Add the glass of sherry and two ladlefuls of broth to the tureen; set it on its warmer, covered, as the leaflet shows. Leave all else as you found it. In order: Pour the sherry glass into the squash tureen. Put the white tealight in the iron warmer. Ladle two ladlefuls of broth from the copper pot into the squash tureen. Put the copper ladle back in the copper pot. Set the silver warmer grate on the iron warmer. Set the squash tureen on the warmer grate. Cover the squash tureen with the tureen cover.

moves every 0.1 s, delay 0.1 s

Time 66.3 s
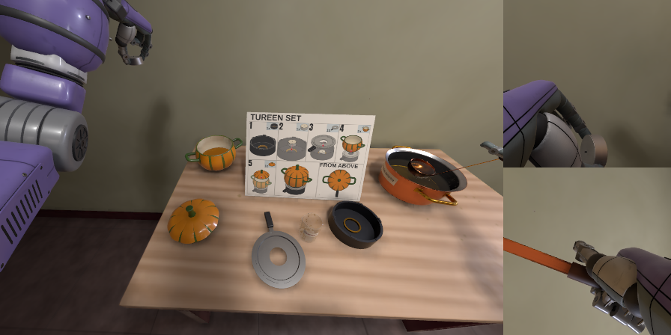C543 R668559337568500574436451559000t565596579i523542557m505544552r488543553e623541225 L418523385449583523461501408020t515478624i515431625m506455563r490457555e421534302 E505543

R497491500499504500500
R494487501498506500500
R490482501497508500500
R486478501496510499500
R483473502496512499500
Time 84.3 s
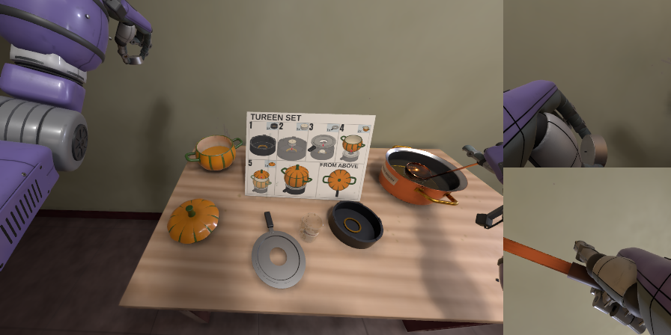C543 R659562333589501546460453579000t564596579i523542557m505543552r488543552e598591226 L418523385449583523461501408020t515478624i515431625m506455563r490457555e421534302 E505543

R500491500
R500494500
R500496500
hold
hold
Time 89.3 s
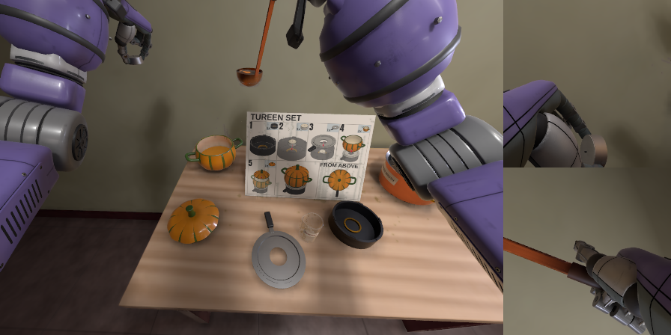C543 R516488375547509588420462546000t564596579i523542557m505543552r488543552e563540296 L418523385449583523461501408020t515478624i515431625m506455563r490457555e421534302 E505543

R469537520501493500500e488518499
R473540518500493501500
R475541515500493501500
R477543514500494500500
R480541512501494500500
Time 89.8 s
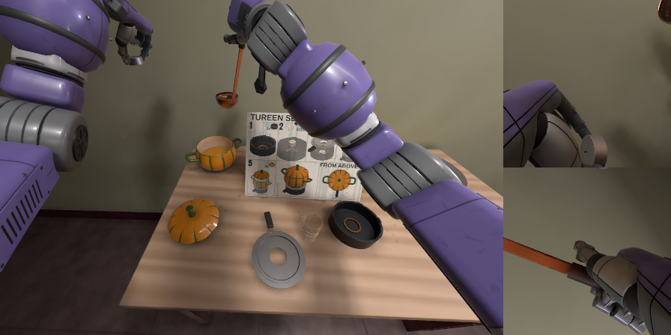C543 R498512387534508594414462534000t564596579i523542557m505543552r488543552e554553295 L418523385449583523461501408020t515478624i515431625m506455563r490457555e421534302 E505543

R483541510500495501500
R485537508500495501500
R487531506500496500500
R490528504500497500500
R491524503
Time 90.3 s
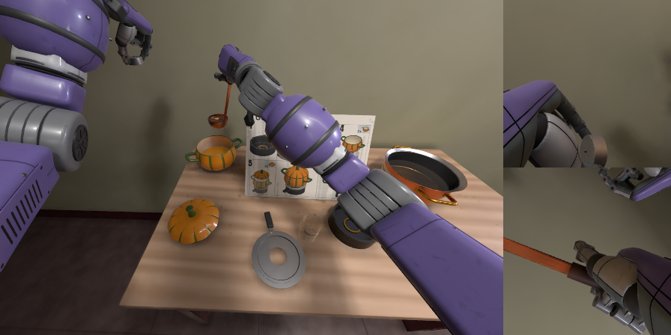C543 R490530391526508596412462527000t564596579i523542557m505543552r488543552e550562293 L418523385449583523461501408020t515478624i515431625m506455563r490457555e421534302 E505543

R493519503500498501500
R495512502500498500500
R497508501
R498504501
R498502501
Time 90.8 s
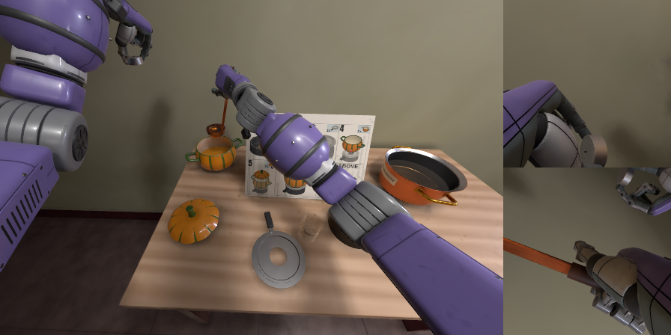C543 R486540393523508597410463524000t564596579i523542557m505543552r488543552e547567291 L418523385449583523461501408020t515478624i515431625m506455563r490457555e421534302 E505543

hold
hold
hold
R499499498500500499500
R497499497501499498500
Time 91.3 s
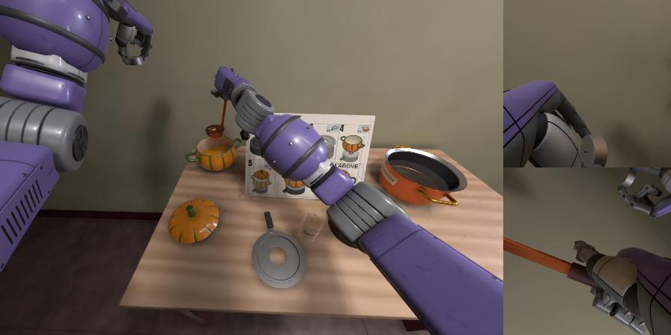C543 R485540393523508597410463525000t564596579i523542557m505543552r488543552e547567291 L418523385449583523461501408020t515478624i515431625m506455563r490457555e421534302 E505543

R493499495503499496500
R489499493505500494500
R486499491506500492500
R483499489507500491500
R482500488507500490500e495501500
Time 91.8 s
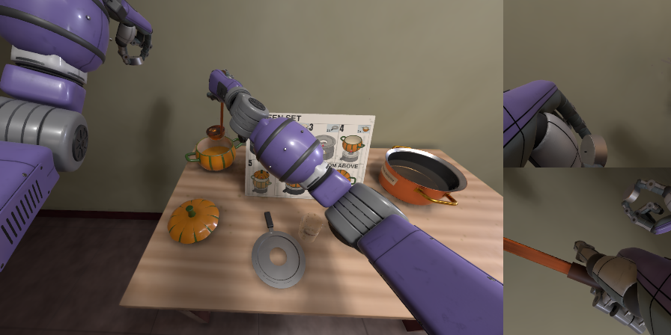C543 R480540389523498597406473521000t564596579i523542557m505543552r488543552e545568290 L418523385449583523461501408020t515478624i515431625m506455563r490457555e421534302 E505543

R481501487507500490500
R481502487507500490500
R480503487507500490500e495499501
R480504487507500489500e498494503
R480505487508500489500e498492504
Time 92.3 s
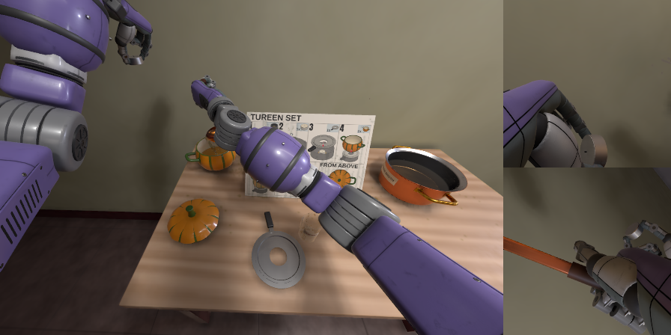C543 R470540383521482596403488519000t564596579i523542557m505543552r488543552e543568290 L418523385449583523461501408020t515478624i515431625m506455563r490457555e421534302 E505543

R480506486508500489500e497492504
R479508486508500488500e496490504
R478509486508500487500e495487505
R478510486509500487500e494484506
R480512487508500488500e493487505
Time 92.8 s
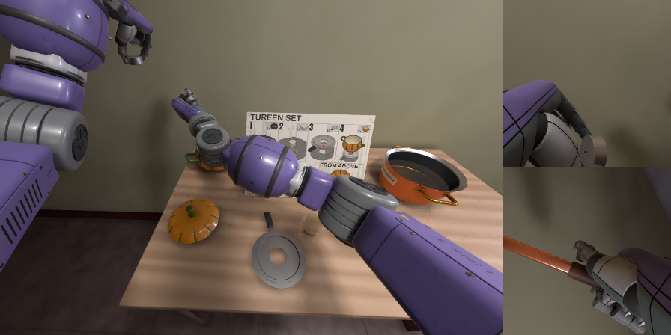C543 R457544374514462591402510519000t564596579i523542557m505543552r488543552e540561293 L418523385449583523461501408020t515478624i515431625m506455563r490457555e421534302 E505543

R480513487508500487500e490493502
R480515487509500487500
R481514487509500487500
R480517487509500486500
R481518488509500486500
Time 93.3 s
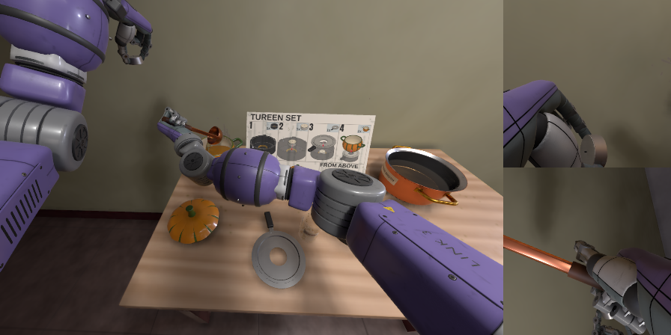C543 R447550368504447585406528522000t564596579i523542557m505543552r488543552e535560293 L418523385449583523461501408020t515478624i515431625m506455563r490457555e421534302 E505543

R481522488509500485500e487511493
R483524489510500485500e488515491
R484525489510499485500e488516490 Lt502488498
R485526490510500484500e489515490
R486528491511500484500e488516489
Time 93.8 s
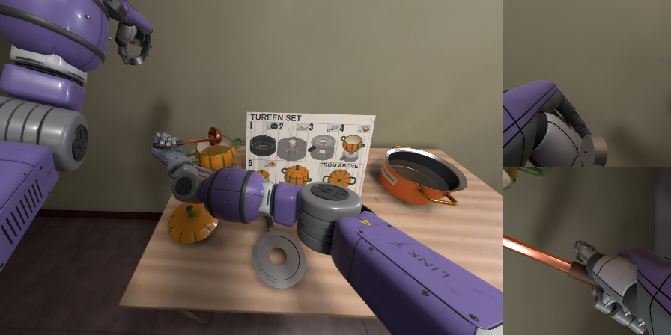C543 R436562361487434574417547528000t564596579i523542557m505543552r488543552e528566289 L418523385449583523461501408020t515478624i515431625m506455563r490457555e421534302 E505543

R488529492511500484500e489517488
R490526493509500485500e491514489
R492524495508500487500e492509491
R495516497506500491500e493505494
R497510499504500494500e496503496
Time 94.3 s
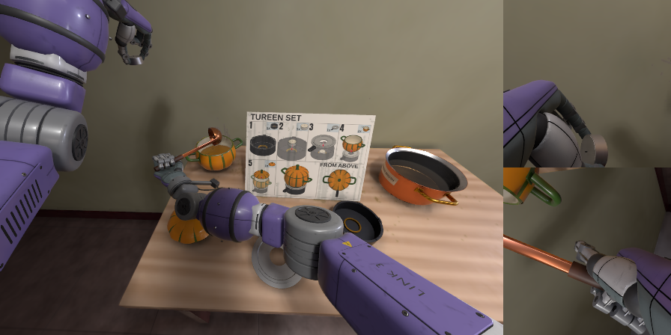C543 R429577356467428561433563539000t564596579i523542557m505544552r488543552e522574283 L418523385449583523461501408020t516478624i515431625m506455563r490457555e421534302 E505543

R499505499
hold
hold
hold
hold
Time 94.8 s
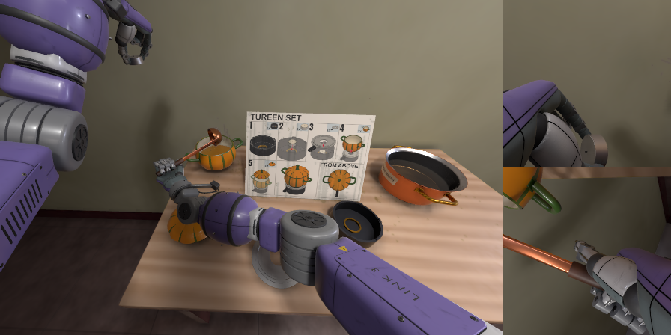C543 R429579356465427559435564540000t564596579i523542557m505544552r488543552e521575282 L418523385449583523461501408020t516478624i515431625m506455563r490457555e421534302 E505543

hold
R501496501499500501500 Lt500488498
R502491502498500503500
R504484503496500507500
R506478504494500510500
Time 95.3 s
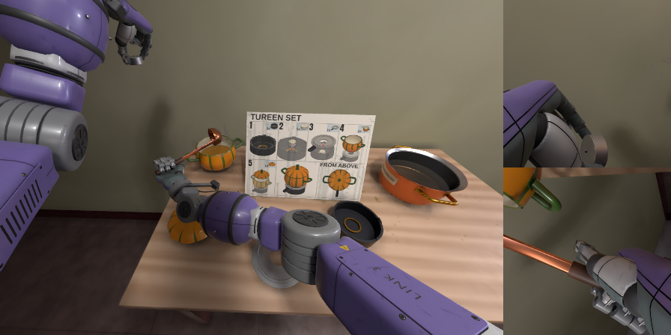C543 R429578356467428561433564539000t564596579i523542557m505544552r488543552e522574283 L418523385449583523461501408020t516478624i515431625m506455563r490457555e421534302 E505543

R509473506492500513500
R512469507491500515500
R515467509491500515500e513489510
R516466510491500515500e515480515
R518464511491500515500e516477516
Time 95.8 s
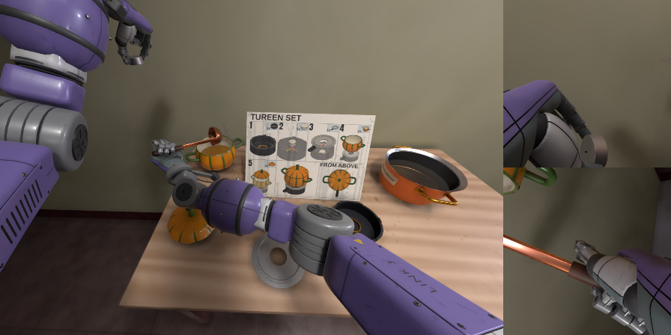C543 R435563360484433572419551530000t564596579i523542557m505544552r488543552e528572286 L418523385449583523461501408020t516478624i515431625m506455563r490457555e421534302 E505543

R521463511492500514500e518475516
R524459510493501514500e520471515
R526457508493502514500e519474512
R528455507494502514500e519484508
R530453507495502514500e518488506
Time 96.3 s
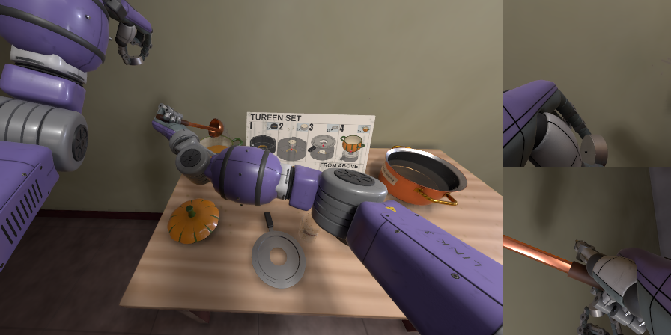C543 R450540366504445583407528524000t564596579i523542557m505544552r488543552e540557295 L418523385449583523461501408020t516478624i515431625m506455563r490457555e421534302 E505543

R530455506495502514500e517487505
R532455506495503514500
R534457506494503514500
R536457505494503515500
R537459504495504514500
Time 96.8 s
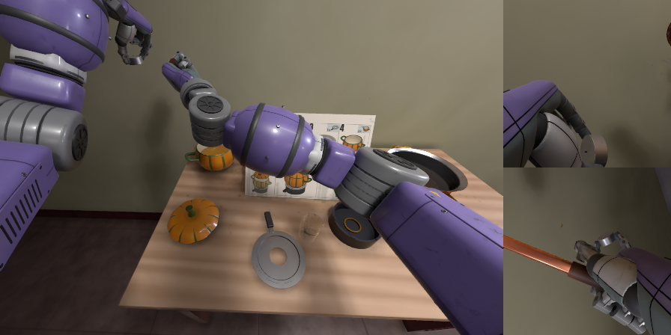C543 R466518370520457588404508526000t564596579i523542557m505543552r488543552e548551296 L418523385449583523461501408020t516478624i515431625m506455563r490457555e421534302 E505543

R540460504494505515500e516483502
R541462502494504515500
R542464501494504514500
R544467500494505514500
R545469498494506514500
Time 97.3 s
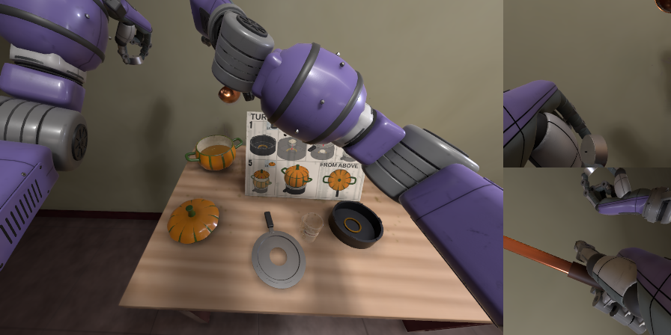C543 R488498371536476590407485533000t564596579i523542557m505543552r488543552e557542297 L418523385449583523461501408020t516478624i515431625m506455563r490457555e421534302 E505543

R547472496494506513500
R549474494494507513500e520486496
R550479492494507512500
R550483489494507510500
R549488487495507508500
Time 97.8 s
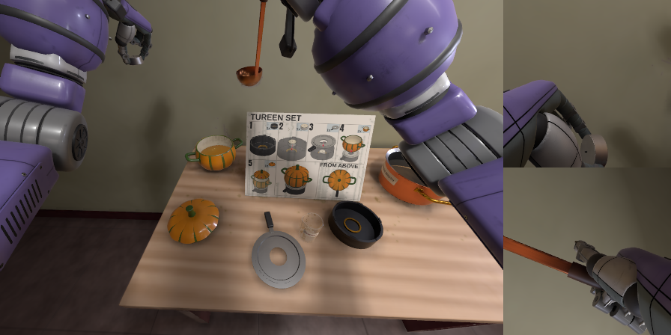C543 R515484369549497587417468546000t564596579i523542557m505543552r488543552e567536295 L418523385449583523461501408020t516478624i515431625m506455563r490457555e421534302 E505543

R548490484497507507500
R548495482498508505500
R546499480499508503500 Lt499488498i502512497
R545503478500508502500
R545506477500508502500e530507482
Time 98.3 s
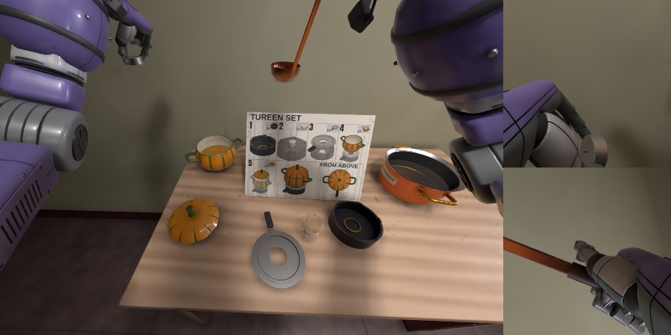C543 R544481358561508579428463559000t564596579i523542557m505543552r488543552e584536288 L418523385449583523461501408020t515478624i515431625m506455563r490457555e421534302 E505543

R545511476501509503500e531510479
R544514477502509503500
R544518479502509503500
R544519479503510503500 Lt502488497i501512497
R544522479503510504500
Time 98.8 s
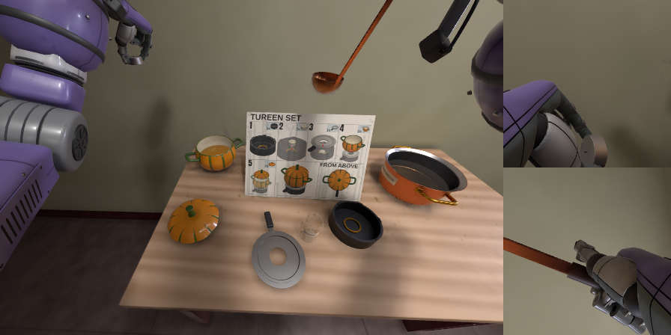C543 R567488347571509570439459568000t564596579i523542557m505543552r488543552e597542278 L418523385449583523461501408020t514479624i516431625m506455563r490457555e421534302 E505543

R544524479503510504500
R543525481504509504500
R544527482504509505500e526513454
R544529483504509505500e524508450
R544529483504509505500
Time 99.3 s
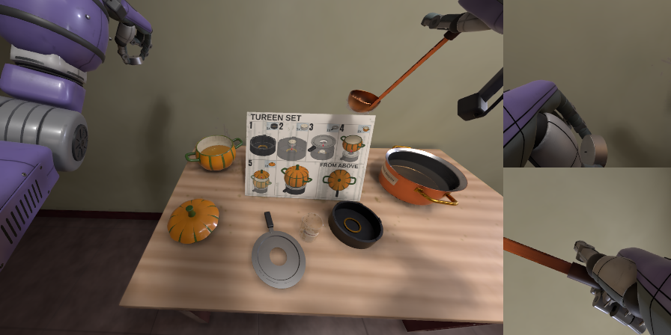C543 R594503334582510556456449574000t564596579i523542557m505543552r488543552e615552251 L418523385449583523461501408020t515479624i515431625m506455563r490457555e421534302 E505543

R543530485504509505500
R542531486505508505500
R541531488505508505500
R538530491504507505500e509477463
R536529494504506504500e503492474
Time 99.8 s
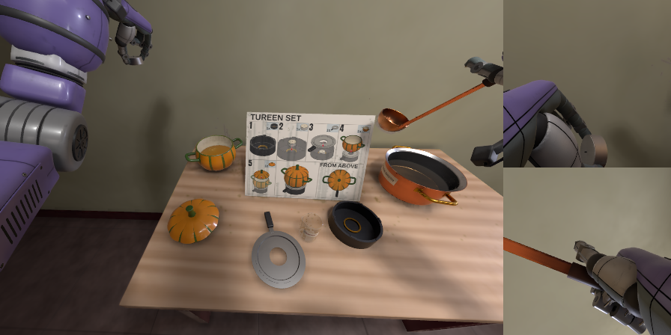C543 R615518327588513545470441575000t564596579i523542557m505543552r488543552e621549229 L418523385449583523461501408020t515479624i515431625m506455563r490457555e421534302 E505543

R536530495504506504500e496521483
R538533496504507505500e492535489
R541535497505507506500e491533490
R540535498506507506500e490530494
R538538501507507506500e489530498
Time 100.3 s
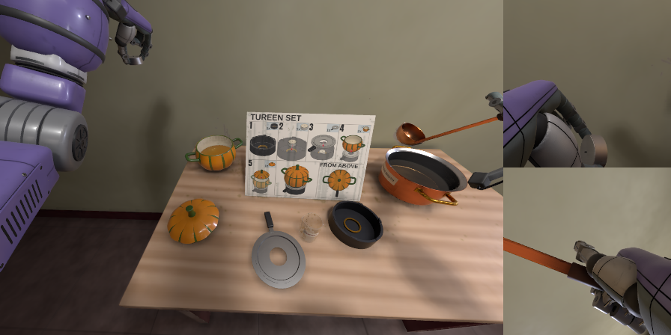C543 R636534324592517536484433573000t564596579i523542557m505543552r488543552e620557219 L418523385449583523461501408020t515479624i515431625m506455563r490457555e421534302 E505543

R536540504507506506500
R534539505507506505500
R530541504507506505500
R523543503507505506500e483527510
R515545501507505506500e483525509
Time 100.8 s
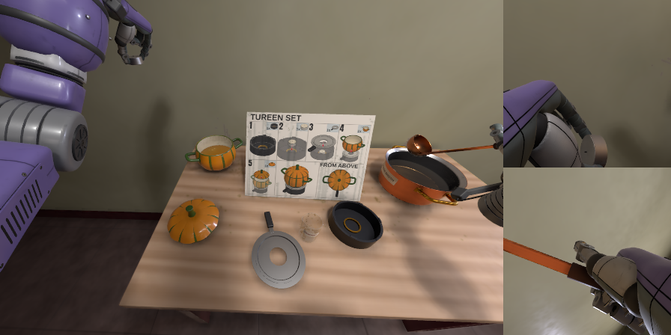C543 R657559326593524527501423564000t564596579i523542557m505543552r488543552e610576222 L418523385449583523461501408020t515479624i515431625m506455563r490457555e421534302 E505543

R508547500506505505500e481526508 Lt502488498
R504547499506504504500e481524507
R502546499506503504500
R501540499505503504500
R500535499504502504500
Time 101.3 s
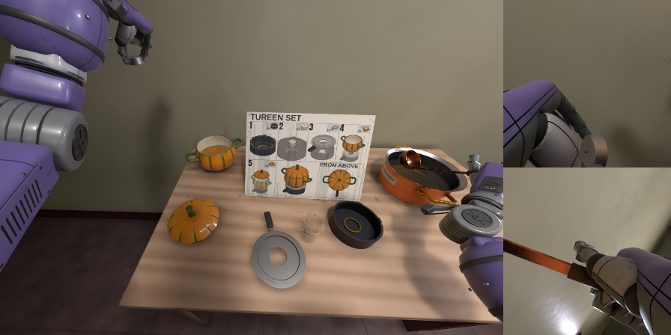C543 R660582326593528523511418556000t564596579i523542557m505543552r488543552e602586225 L418523385449583523461501408020t516479624i515431625m506455563r490457555e421534302 E505543

R500526499503502502500
R499520499502501502500
R499512500502501501500r499501498
R500508500
R500504500
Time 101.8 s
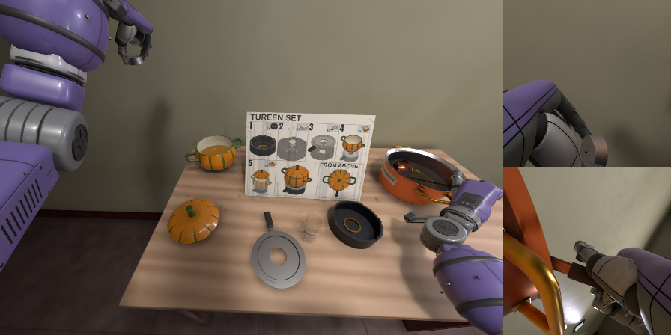C543 R660596325593531521516416551000t564596579i523542557m505543552r488543551e597591228 L418523385449583523461501408020t516479624i515431625m506455563r490457555e421534302 E505543

Rr500501498
hold
hold
Ri500500501m500500501r500500501
Ri499502519m500499521r501499520
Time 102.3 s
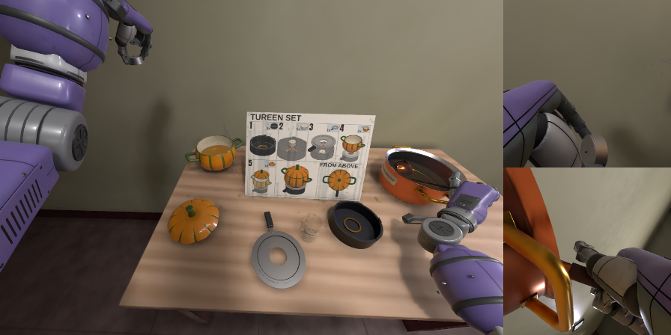C543 R660597325593531521516416551000t564596579i523542557m506543552r488543551e597591229 L418523385449583523461501408020t516479624i515431625m506455563r490457555e421534302 E505543

Ri499521540m499514546r500515544
Ri500536540m499537553r499533546
Ri501538526r498543532
Ri501522509m500524513r499526513
Ri501509503m500513503r500508503
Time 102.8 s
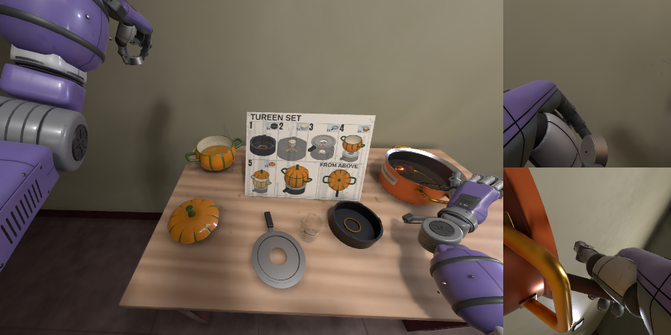C543 R660597325593531521517415551000t564596579i522573602m504571608r487571603e597591229 L418523385449583523461501408020t516479624i515431625m506455563r490457555e421534302 E505543

Ri500502500
R499500500r500498499
R498498500i500499500
R496496500r500499500
R492493500
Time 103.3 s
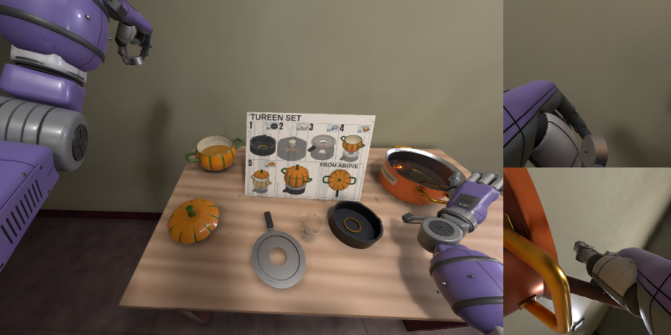C543 R660597325593531521517415551000t564596579i523581605m504584611r487579605e597591229 L418523385449583523461501408020t516479624i515431625m506455563r490457555e421534302 E505543

R488488501500500501500
R485483500
R481479499
R478476498501500501500e501499495
R479474498
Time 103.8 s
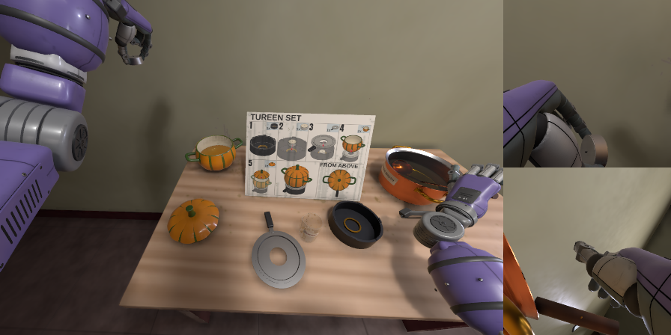C543 R653589325592532521517416551000t564596579i523580605m504584611r487578606e596592227 L418523385449583523461501408020t516479624i515431625m506455563r490457555e421534302 E505543

R482476498
R486482498501500500500
R490488498
R494493499
hold
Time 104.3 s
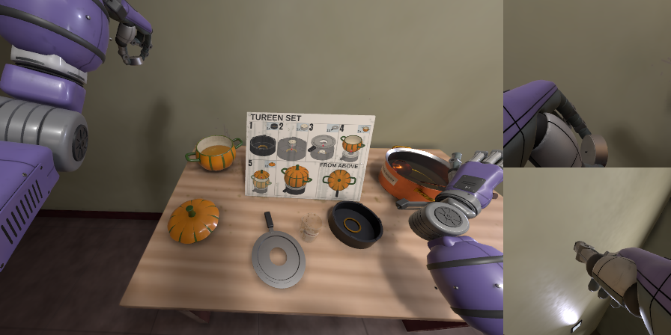C543 R644579324592533522518415549000t564596579i523580605m504584611r487578606e596592226 L418523385449583523461501408020t516479624i515431625m506455563r490457555e421534302 E505543

hold
hold
B498500496
B492499485
R500499499500500501500 B483498468
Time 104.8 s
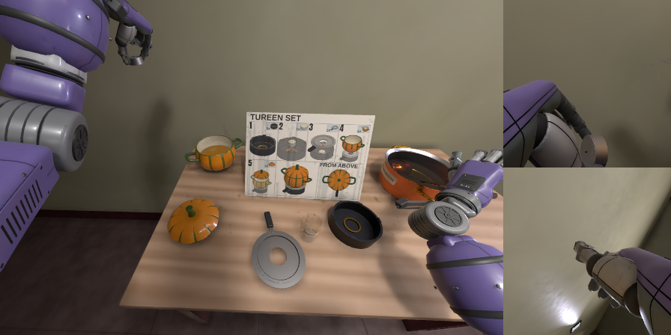C543 R643578324592532522518415549000t564596579i523580605m504584611r487578606e596592225 L418523385449583523461501408020t516479624i515431625m506455563r490457555e421534301 E505543

Lt500488498 B474498452
R501499497 B468497442
B465497437
B466497438
B470498444
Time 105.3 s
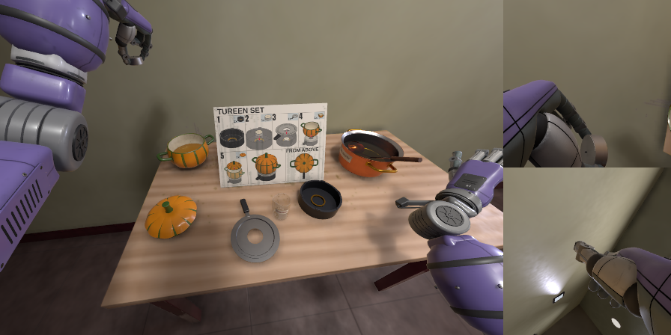C543 R643578324592533522519415549000t564596579i523580605m504584611r487578606e596592221 L418523385449583523461501408020t515479624i515431625m506455563r490457555e424534302 E505543

B477498458
B486499474
B495500490
hold
hold
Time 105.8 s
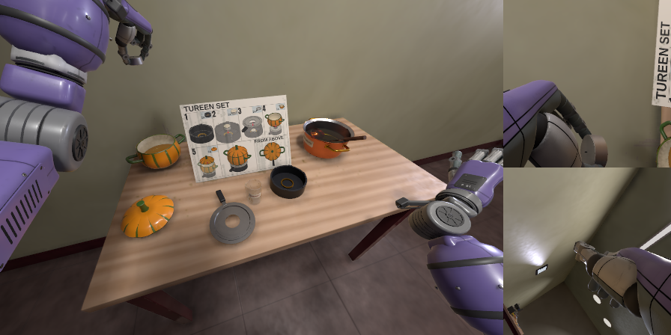C542 R643578324592533522519415549000t564596579i523580605m504584611r487578606e596592226 L418523385449583523461502408020t515479624i515431625m506455563r490457555e421534302 E505542

hold
hold
hold
hold
L504504499500501500500
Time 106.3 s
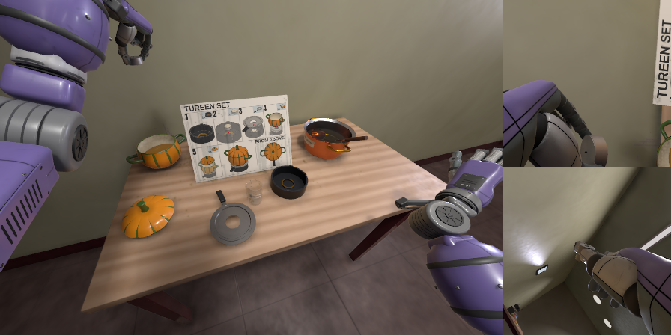C543 R643578324592533522519415549000t564596579i523580605m504584611r487578606e596592226 L418523385449583523461501408020t515479624i515431625m506455563r490457555e421534302 E505543

L510508497500502500500
L519514496500504500500
L527519495500506500500
L535526493500508500500
L539529492500509500500
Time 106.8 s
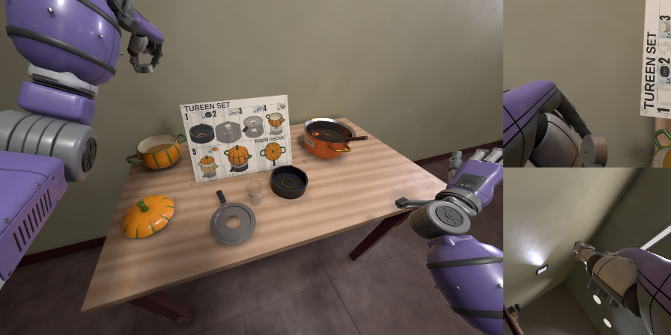C543 R643578324592533522519415549000t564596579i523580605m504584611r487578606e596592226 L426529383450583526455502411020t515479624i515431625m506455563r490457555e422540302 E505543

L540530491499509500500
L541530491499510500500
L541530492500509499500
L542531491500509499500
L541530491499510500500
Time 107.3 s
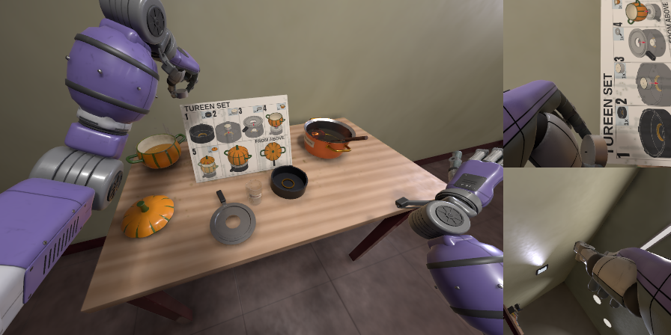C543 R643578324592533522519415549000t564596579i523580605m504584611r487578606e596592226 L448545379456583535441502420020t515479624i515431625m506455563r490457555e426555300 E505543

L540530492499510500500
L540530492500509500500
L540529491500509500500
L539529491500509500500
L541531492500509499500
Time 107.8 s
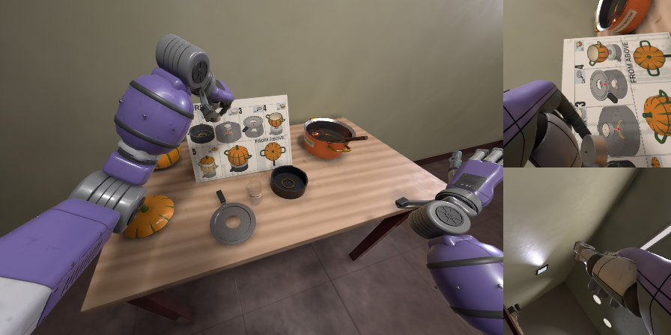C543 R643578324592533522519415549000t564596579i523580605m504584611r487578606e596592226 L473563374463583542426501433020t515479624i515431625m506455563r490457555e434569296 E505543

L541531492500510499500
L540530491500510500500
L540530491500509500500
L540530492500509500500e511508496
L541531492500510500500e506503499
